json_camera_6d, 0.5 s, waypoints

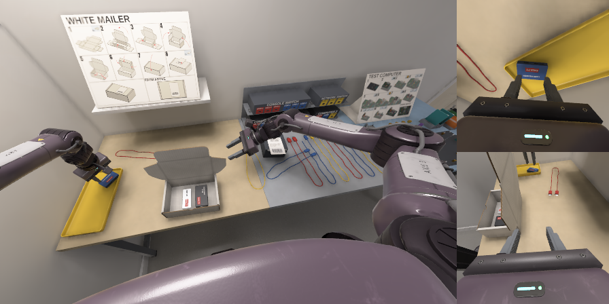R 8 -2 681, -81 44 38, -14 -78 61, 55. L -579 108 705, -25 50 83, -42 71 -56, 46. Base. Camera 688, 0 -62 -79
{"right": {"position": [0.008, -0.002, 0.681], "rotation": [-0.564, -0.448, -0.694, -0.135, -0.779, 0.613], "gripper": 0.055}, "left": {"position": [-0.579, 0.108, 0.705], "rotation": [0.871, 0.490, -0.034, -0.423, 0.714, -0.558], "gripper": 0.046}, "base": [0.000, 0.000, 0.000]}

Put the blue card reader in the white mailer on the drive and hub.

{"right": {"position": [0.008, -0.002, 0.681], "rotation": [-0.562, -0.449, -0.695, -0.136, -0.779, 0.613], "gripper": 0.055}, "left": {"position": [-0.590, 0.121, 0.730], "rotation": [0.871, 0.491, -0.035, -0.425, 0.713, -0.558], "gripper": 0.094}, "base": [0.000, 0.000, 0.000]}
